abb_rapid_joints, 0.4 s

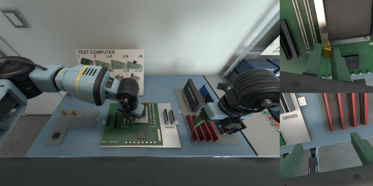R joints 108 69 -81 141 -89 94 -109, 326 -271 158, 0 0 -100, 1 -100 0, 84. L joints 115 21 -103 114 -95 78 -108, 392 42 74, 0 0 -100, -37 -93 0, 18. Torso joints 426. Base. Head 0 50. Camera 180 0 525, 64 0 -77, 0 -100 0
T_ROB_R: MoveAbsJ [108.5,69.3,-80.7,141.5,-88.6,94.1,-108.7], vmax, fine, tool0;
T_ROB_R: g_MoveTo 83.8;
T_ROB_L: MoveAbsJ [115.1,20.7,-103.5,113.6,-95.0,77.7,-108.5], vmax, fine, tool0;
T_ROB_L: g_MoveTo 17.7;
Set_torso [426.1];
Set_base [0.0,0.0,0.0];
Set_head [0.0,50.1];

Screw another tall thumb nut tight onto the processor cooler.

T_ROB_L: MoveAbsJ [115.2,20.7,-103.5,113.6,-94.9,77.6,-116.0], vmax, fine, tool0;
T_ROB_L: g_MoveTo 0.5;
Set_base [0.0,-0.1,0.0];
Set_head [0.1,50.1];
